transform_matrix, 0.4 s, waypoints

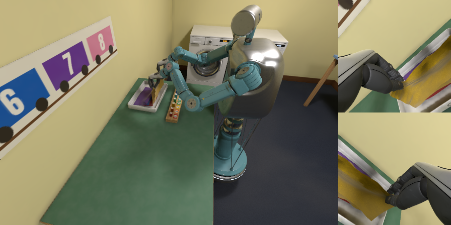R 619 -132 170, 17 0 -99, 98 -2 17, 0, tips 15 35 125, 21 49 125, 4 51 125. L 619 62 166, 17 -1 -98, -98 1 -17, 0, tips 15 -39 125, 23 -50 126, 5 -49 126. Base. Camera 285 1032 818, 17 -73 -66, -97 -23 1
right matrix: 0.020 0.985 0.172 0.619 1.000 -0.019 -0.004 -0.132 0.000 0.172 -0.985 0.170; gripper: 0.000; thumb: 0.015 0.035 0.125; index: 0.021 0.049 0.125; middle: 0.004 0.051 0.125
left matrix: -0.012 -0.985 0.175 0.619 -1.000 0.011 -0.008 0.062 0.006 -0.175 -0.985 0.166; gripper: 0.000; thumb: 0.015 -0.039 0.125; index: 0.023 -0.050 0.126; middle: 0.005 -0.049 0.126
base: 0.000 0.000 0.000

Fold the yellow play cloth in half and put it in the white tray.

right matrix: 0.020 0.985 0.171 0.619 1.000 -0.019 -0.004 -0.132 0.000 0.172 -0.985 0.155; thumb: 0.016 0.051 0.120; index: 0.020 0.041 0.122; middle: 0.004 0.047 0.123
left matrix: -0.021 -0.984 0.177 0.619 -1.000 0.021 -0.001 0.062 -0.003 -0.177 -0.984 0.152; thumb: 0.017 -0.057 0.119; index: 0.020 -0.039 0.120; middle: 0.005 -0.045 0.123
